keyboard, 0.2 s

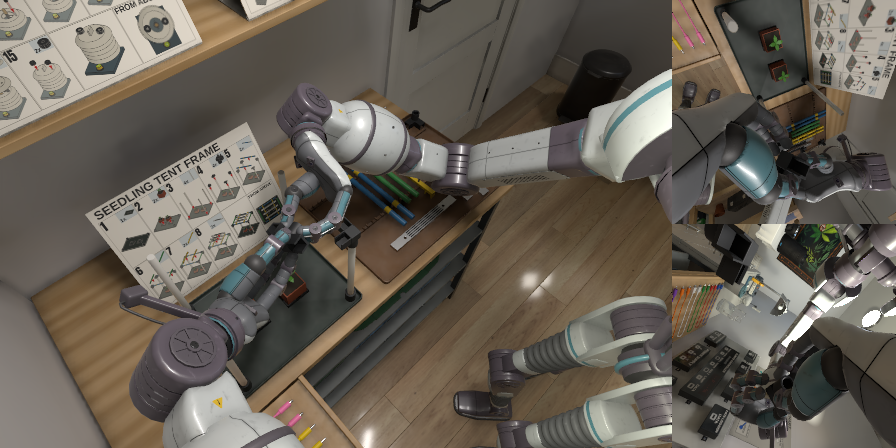R -70 575 389, -47 0 -88, 88 -1 -47, 12, tips 20 41 152, 33 73 154, 9 75 154. L -91 570 346, 49 -4 87, 7 -99 -8, 40, tips 21 -28 153, 34 -88 155, 9 -88 154. Base. Camera 1003, -1 82 57, 100 1 0

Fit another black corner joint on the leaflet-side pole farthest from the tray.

R> r1 x12 L> d3 w5
